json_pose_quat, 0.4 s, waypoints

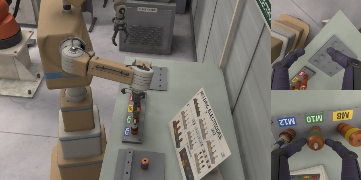R 326 -202 99, 0 0 -100, 42 91 0, 41, tips 0 -29 146, 0 28 146. L 309 299 221, 0 0 -100, 89 45 0, 49, tips 0 33 146, 0 -33 147. Base. Camera 69 -1307 1245, 16 73 -66, 98 -18 4
{"right": {"position": [0.326, -0.202, 0.099], "rotation": [0.002, 0.215, 0.977, 0.001], "gripper": 0.041, "thumb": [0.000, -0.029, 0.146], "index": [0.000, 0.028, 0.146]}, "left": {"position": [0.309, 0.299, 0.221], "rotation": [0.002, 0.523, 0.852, 0.000], "gripper": 0.049, "thumb": [0.000, 0.033, 0.146], "index": [0.000, -0.033, 0.147]}, "base": [0.000, 0.000, 0.000]}

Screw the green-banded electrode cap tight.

{"right": {"rotation": [0.000, -0.236, 0.972, 0.001], "gripper": 0.044, "thumb": [0.000, -0.030, 0.146], "index": [0.000, 0.029, 0.146]}, "left": {"rotation": [0.001, 0.523, 0.852, 0.001], "gripper": 0.050}}
